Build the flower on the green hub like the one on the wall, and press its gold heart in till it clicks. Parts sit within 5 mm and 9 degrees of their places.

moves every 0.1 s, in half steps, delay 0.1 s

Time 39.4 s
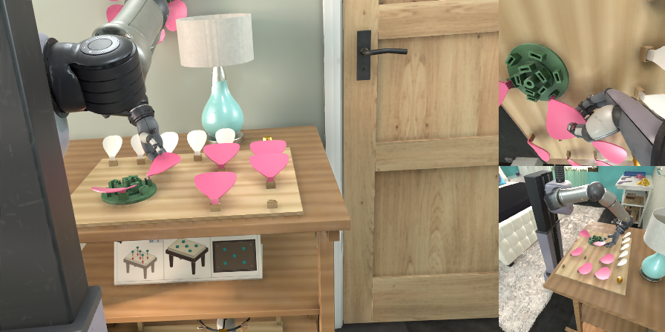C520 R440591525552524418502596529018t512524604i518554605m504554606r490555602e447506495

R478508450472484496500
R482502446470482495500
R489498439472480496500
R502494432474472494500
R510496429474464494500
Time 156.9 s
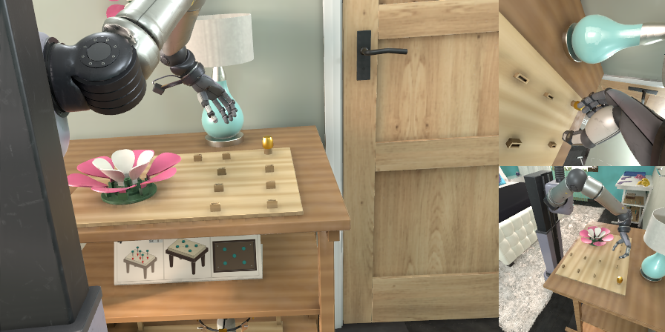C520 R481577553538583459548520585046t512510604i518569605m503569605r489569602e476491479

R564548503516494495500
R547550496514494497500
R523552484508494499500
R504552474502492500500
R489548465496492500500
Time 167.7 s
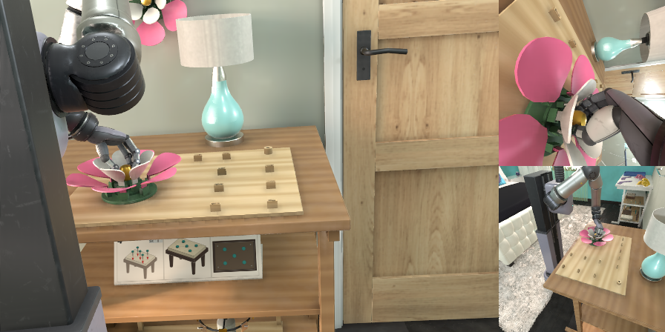C520 R424591506535590475558500582024t509521604i517558605m502557605r490550602e435485483

R497498490t499498500i499504500m499504500r500504500
R497494492t499498499i500504500m499505500r500505500
R495492492t502495500i500505500m501503500r500510500
R495488494t503497500i501501500
R495482494t503499501i501499500m502500500
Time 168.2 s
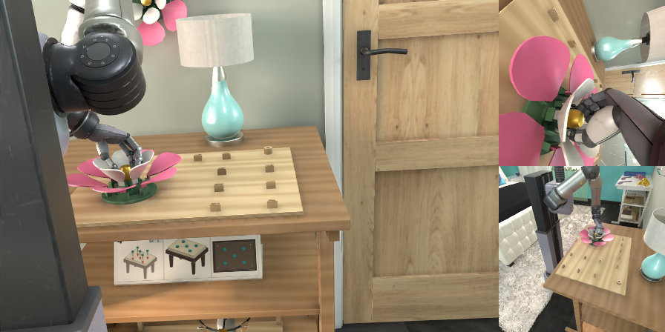C520 R424590506535590475558500582034t510516604i517563605m502562605r489560602e436484483

R495472494t502501501
R495462494t501496501i500504500m501505500r500506500
R495450494t501487500i500513500m500514500r500514500
R493438493t501485500i500516500m500516500r500516500
R488424497e537492495
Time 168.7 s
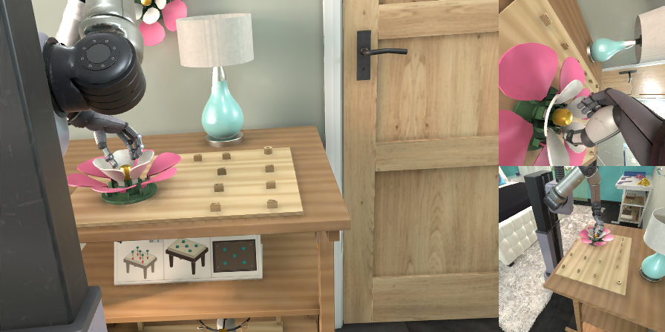C520 R424582506535590475558500582055t512506605i518574606m503573605r489574602e439478478

R484414501
R475412506498502502500
R467416509t500499500
R463428511
R463444511
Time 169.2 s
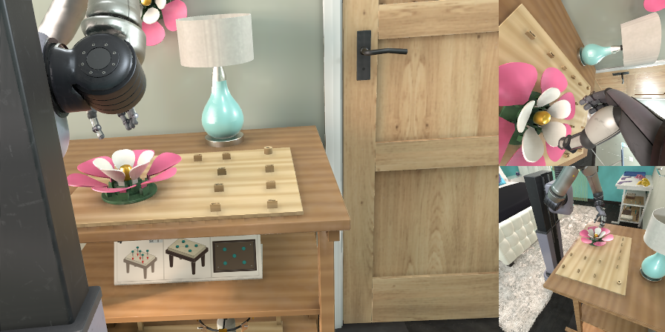C520 R420565509534590475558501581066t513500605i518579605m503578605r489579602e445471470

R469462509
R475478508
R482488502
hold
hold
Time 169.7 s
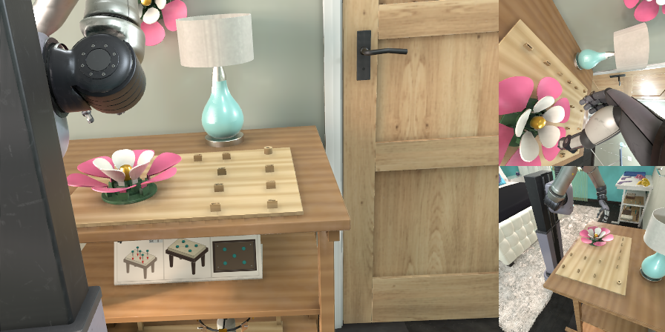C520 R416559511534590474558501581066t512500605i518579605m503578605r489579602e444470468

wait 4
R497504492e494538550
R499504492
hold
hold
hold
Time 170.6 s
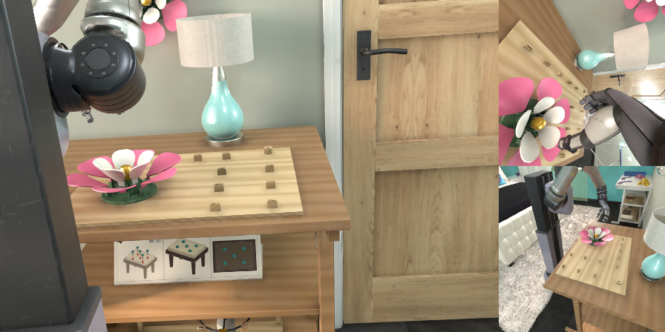C520 R416560512534590474558501581066t512500605i518579605m503578605r489579602e444471469

hold
hold
hold
hold
hold
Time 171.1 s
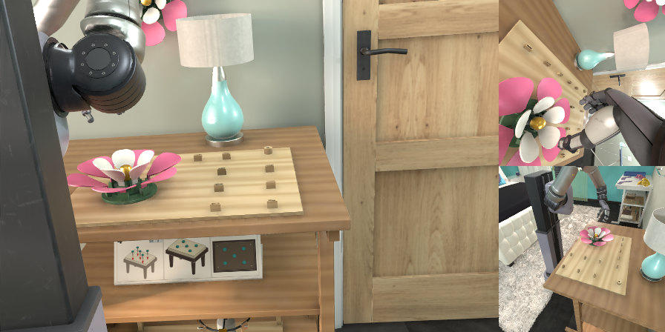C520 R416560512534590474558501581066t512500605i518579605m503578605r489579602e444471469

hold
hold
hold
hold
hold
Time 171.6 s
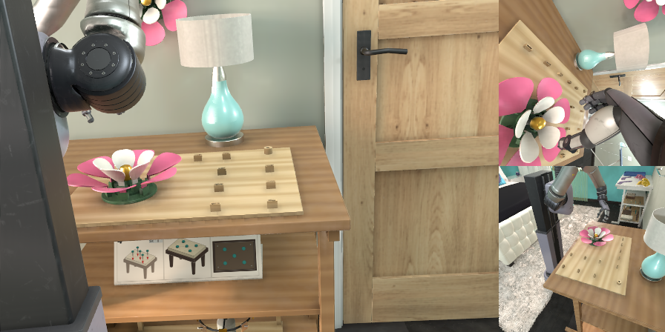C520 R416560512534590474558501581066t512500605i518579605m503578605r489579602e444471469

done
